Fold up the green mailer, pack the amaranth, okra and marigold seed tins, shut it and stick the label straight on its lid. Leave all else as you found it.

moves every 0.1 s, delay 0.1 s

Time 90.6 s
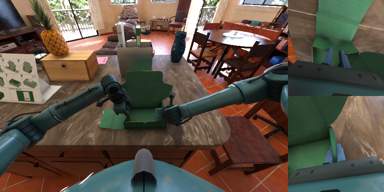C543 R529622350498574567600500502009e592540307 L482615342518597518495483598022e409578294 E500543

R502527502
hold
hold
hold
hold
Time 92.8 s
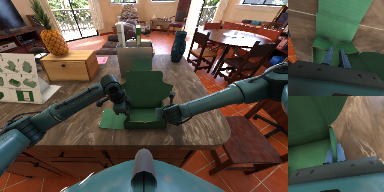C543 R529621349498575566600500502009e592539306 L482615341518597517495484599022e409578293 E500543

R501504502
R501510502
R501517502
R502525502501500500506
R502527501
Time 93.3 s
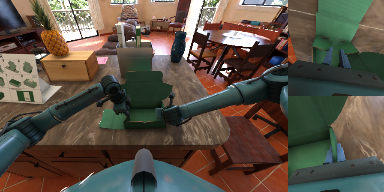C543 R528623350498574567600501502015e592541307 L482615342518597518494483598022e409578294 E500543

hold
hold
hold
hold
hold
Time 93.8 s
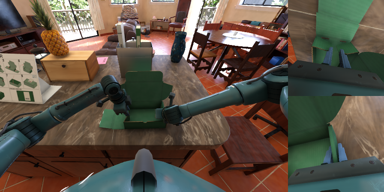C543 R528623349497577564600502503015e593541307 L482615342518597518495483598022e409578294 E500543

hold
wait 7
R502506504
R502493504504501498493
R502492504
R501495503
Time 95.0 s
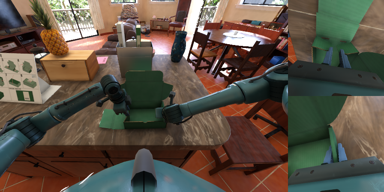C543 R529621349498576565600500502010e593539306 L482614341518597517495484599022e409578293 E500543

R501499502503500500500
hold
R501499501502500500497
R501500501
R501505502
R501510502
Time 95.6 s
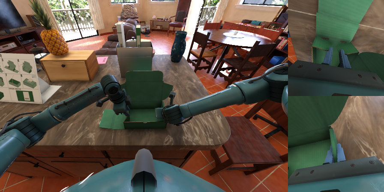C543 R529621349498575566600500502009e593540306 L482615342518597517495484599022e409578294 E500543

R501519502
R501527501500500500505e494515502
R501528501e494514502
Re494512502
R502522502501500499500
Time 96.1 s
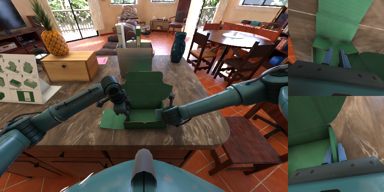C543 R528624349497576565600502502014e592541307 L482615342518597518495483598022e409578294 E500543

hold
hold
hold
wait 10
R502516504
R502513504504501498494
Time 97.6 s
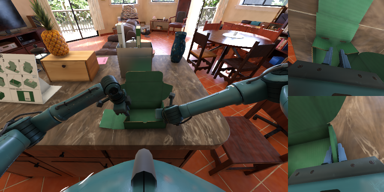C543 R528623349497577564600502503014e592540307 L482615342518597518495483598022e409578294 E500543

R502512504
hold
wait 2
R501513504505500499497
hold
hold
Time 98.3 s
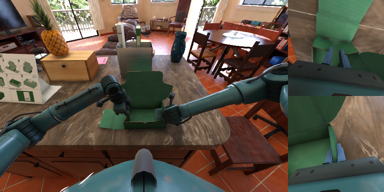C543 R529623349498577564600501502009e592540307 L482615342518597518495483598022e409578294 E500543

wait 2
R501515504504500499505 L499512500
R501517504 L499512501
R501520504
R501522503
R502524503504500499500
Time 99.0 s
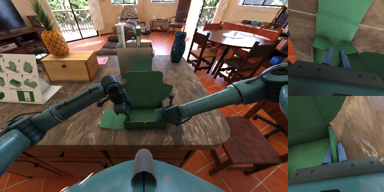C543 R529624350498576564600501503014e592540307 L482615342518597517495483598022e409578295 E500543

R502524503504500499496
hold
R502524504
hold
hold
hold
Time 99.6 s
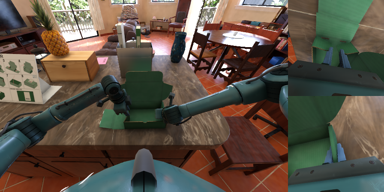C543 R529624350497577564600501503010e592540307 L482615342518597518495483598022e409578295 E500543

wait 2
R502514504504501499507
R502505504
R501497504 L498512501
R501492504
R500493504
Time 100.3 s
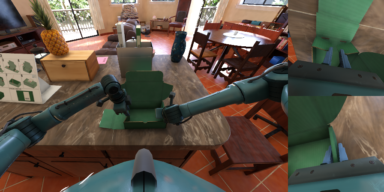C543 R529621349498576565600500502018e592539306 L482615341518597516495484599022e409578294 E500543

hold
hold
hold
R501507501501500500496
R501513501
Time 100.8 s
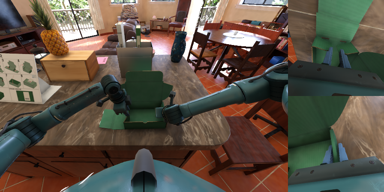C543 R529621349498574567600500502014e592540306 L482615342518597516495484599022e409578294 E500543

R501516500
R500518500
R501517500499500499500
R501516501
hold
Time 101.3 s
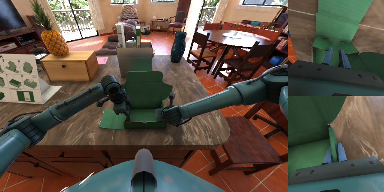C543 R529623349498576565600501502014e592541307 L482615342518597517495484599022e409578294 E500543

hold
R501514502503500499495
hold
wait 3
R502514502503501498497
hold
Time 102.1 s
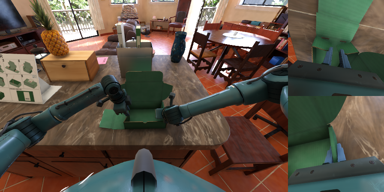C543 R529623349497576565600501503010e592541306 L482615342518597517495484599022e409578294 E500543

hold
hold
hold
R501508502503501499504
R501503502
R501497502
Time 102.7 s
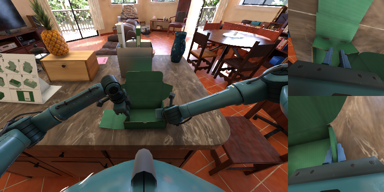C543 R529622349498576565600500503013e592540306 L482615342518597517495484599022e409578294 E500543

R501494502
R500495502502500500500 L498513501497500502500
L498513500494500501497
R500500502 L498513499493500501500
L499513499493499502500
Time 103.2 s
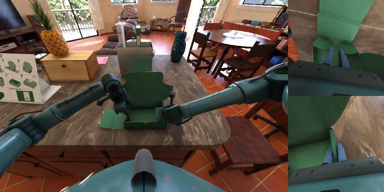C543 R529621349498575567600500503013e593539306 L482615341519598511496489599018e410578294 E500543

L498513499495499502500
L498512500
hold
L498512500499500501497
hold
hold
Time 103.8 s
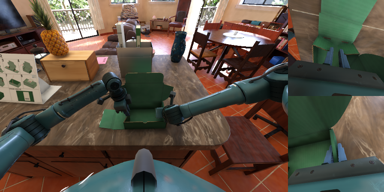C543 R529620349498574567600500502013e593539306 L482615341519598507496494600015e411578295 E500543

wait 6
R500502502
hold
hold
R501502501500500500495
R500503501
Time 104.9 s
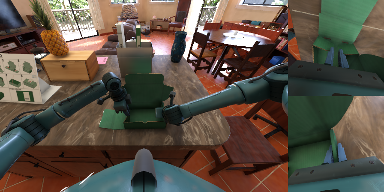C543 R529621349498574567600500503013e593540306 L482616341519598506496494600015e411578295 E500543

hold
R501504501500500500497
R501508501
R501514501
R501520501
R501525501499500500505
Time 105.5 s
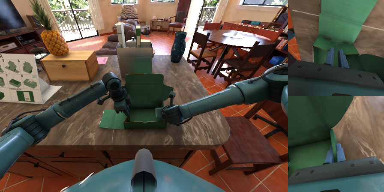C543 R529621350498573568600500502009e593541307 L482616342519598507496494600014e411578296 E500543

R501526501
hold
hold
R502517503
hold
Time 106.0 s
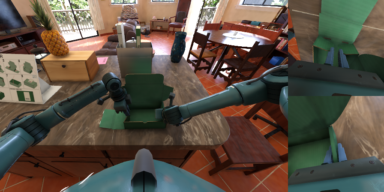C543 R529623349497576565600501503014e593541307 L482616342519598507495494600015e411578296 E500543

hold
hold
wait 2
R502508504
R502502504
R502503504504500498500
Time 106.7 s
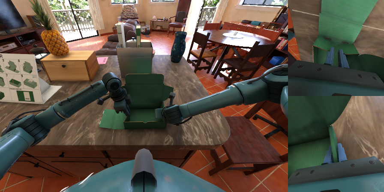C543 R529623349497576564600501503014e593540306 L482616341519598506496494600015e411578295 E500543

R502506504504500497500
R503509504503500496500
R503511503502501495500
R504512503502501494500
R505512503502501493500
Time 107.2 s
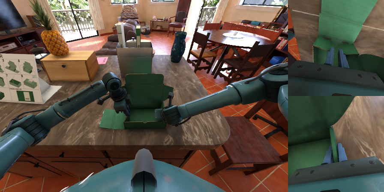C543 R529623349501575566600495504015e591540307 L482616341519598507496494600014e411578296 E500543

R506513503502502492500
R506513503502502492500
R507515503502502492500
R508516503502503493497
R508518503502503494500
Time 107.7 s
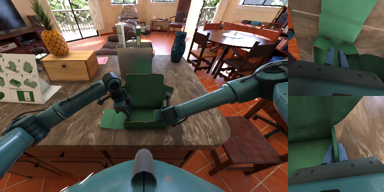C543 R529623349506575566599487506016e588540309 L482616341519598507495494600014e411578296 E500543

R507520503
hold
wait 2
R507515503
R507510503
R507506503
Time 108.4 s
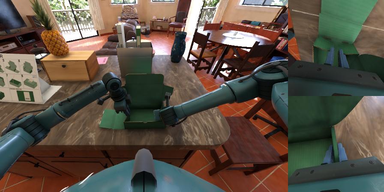C543 R530622349507574567599486505015e587540309 L482616341519598507496494600015e411578296 E500543

R506502503501503496492e494498503
R506501503502503496492e494499502
R506501503502502497492e496501502
Re495501501
hold
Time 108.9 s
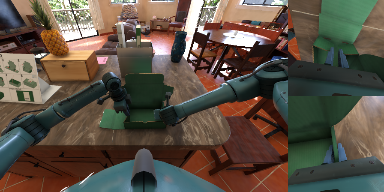C543 R530622349507575566599487504014e588539308 L482616341519598506496494600014e411578295 E500543

R506503504503501495495
hold
R507506504
R507510504
R507515503
